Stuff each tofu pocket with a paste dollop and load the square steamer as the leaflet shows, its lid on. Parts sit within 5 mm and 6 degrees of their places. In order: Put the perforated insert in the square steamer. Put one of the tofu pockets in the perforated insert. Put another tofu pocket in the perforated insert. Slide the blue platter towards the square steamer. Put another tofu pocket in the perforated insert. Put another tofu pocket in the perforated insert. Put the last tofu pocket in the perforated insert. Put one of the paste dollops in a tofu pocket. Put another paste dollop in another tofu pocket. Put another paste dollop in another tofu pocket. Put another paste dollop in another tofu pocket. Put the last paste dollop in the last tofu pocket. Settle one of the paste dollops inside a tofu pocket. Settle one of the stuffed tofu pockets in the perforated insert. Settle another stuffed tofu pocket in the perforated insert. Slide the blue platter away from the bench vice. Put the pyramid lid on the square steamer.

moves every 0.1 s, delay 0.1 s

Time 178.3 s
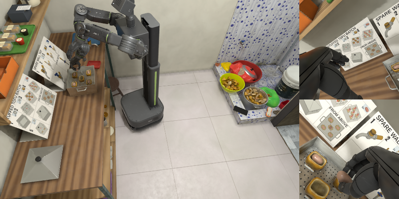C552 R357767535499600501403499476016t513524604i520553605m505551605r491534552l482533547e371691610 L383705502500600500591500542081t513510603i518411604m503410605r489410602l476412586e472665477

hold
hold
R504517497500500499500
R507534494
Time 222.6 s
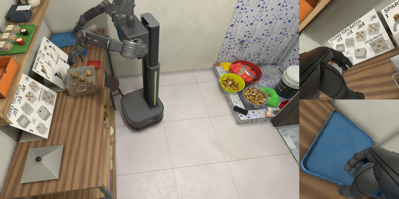C552 R316799695500600500400500501029t512519604i520560605m505560605r492534555l482533550e405723694 L382714490500600500588500547051t513493605i520429605m505429605r491467556l482467550e474671472

R523450497 L501543441499492502500t500488499i500507500m500505499r500500499l500500499e506538474
R526449496 L501543440499491502500t500498500i500501500m500502500r500499500e505539476
R527451496 L501543440498491501500t500490499i500505499m500506499r500500499e504542477
R527452495 L501543439498491501500t500504500i500498500m500499500r500500501e504540481
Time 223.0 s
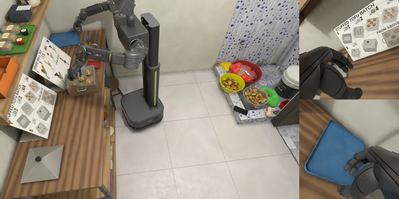C552 R323783694500600500400500501029t512519604i520560605m505560605r492534555l482533550e417723699 L382728471498600499584502555042t513487604i520433605m505432605r492466555l482467550e476682463

R527452495 L500543439498492501500e503539484
R527452495 L500543440499492502500l500500501
R527452495 L501543440499492502500t500502500
R526455495 L501543440498492502500
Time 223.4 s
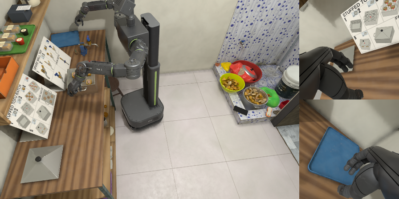C552 R331767693499600500400499501029t512519604i520560605m505560605r492534555l482533550e428723702 L381743451497600498578503562046t513490604i520432605m505431605r492466556l482467550e477695458

R523459495e515502502 L501543440498492502500e494526494
R519467496e511503501 L500543440498492502500
R515474497 L500543440498491502500
R510483497 L500543440498491502500
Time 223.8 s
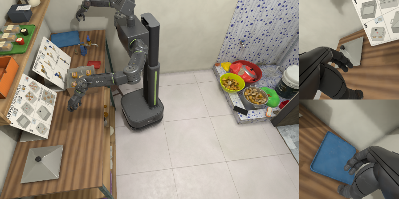C552 R338754692499600500400499501029t512519604i520560605m505560605r492534555l482533550e434723703 L381757431496600497572505569046t513490604i520432605m505431605r492466556l482467550e475703456

R506491499 L500543440498491502500
L500541442498492502500
L500538445498492501500
L500533453498494501500
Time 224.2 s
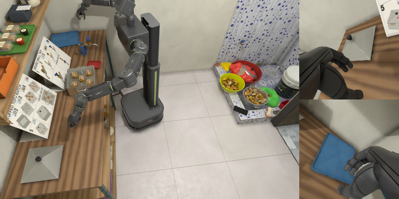C552 R340751691500600500400500501029t512519604i520560605m505560605r492534555l482533550e436724703 L381771412496600495565507575046t513490604i520432605m505431605r492466556l482467550e469710456

L500526463498495501500
L500517475498496501500
L500508487
hold
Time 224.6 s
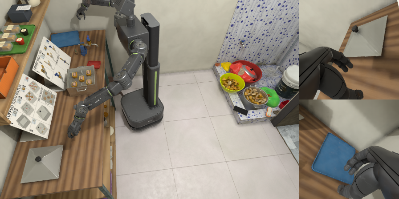C552 R340751691500600500400500501029t512519604i520560605m505560605r492534555l482533550e436724703 L381780400496600494561508579046t513490604i520432605m505431605r492466556l482467550e460717457

hold
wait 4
L502499500
hold
hold
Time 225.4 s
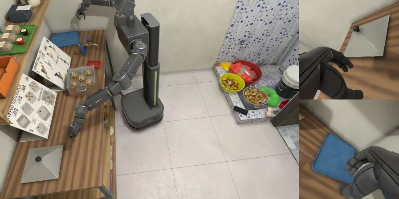C552 R340751691500600500400500501029t512519604i520560605m505560605r492534555l482533550e436724703 L380780399495600493560509579046t513490604i520432605m505431605r492466556l482467550e459718458

hold
hold
B502506497
B505516491
B509528483
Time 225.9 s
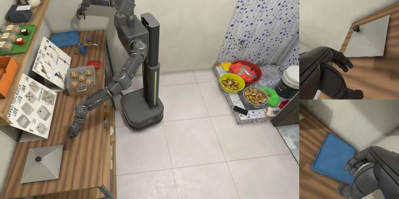C552 R340751691500600500400500501029t512519604i520560605m505560605r492534555l482533550e436724702 L380780399495600493560509579046t513490604i520432605m505431605r492466556l482467550e459718457

B512538476
B516548471
B518555466
B520561463
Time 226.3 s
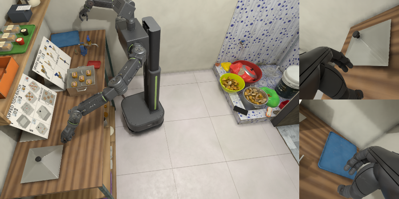C552 R349751684500600500400500507029t512519604i520560605m505560605r492534555l482533550e445724689 L370780390495600493565509575046t513490604i520432605m505431605r492466556l482467550e453719443

B522564461
B523565460
B522564460
B520561463
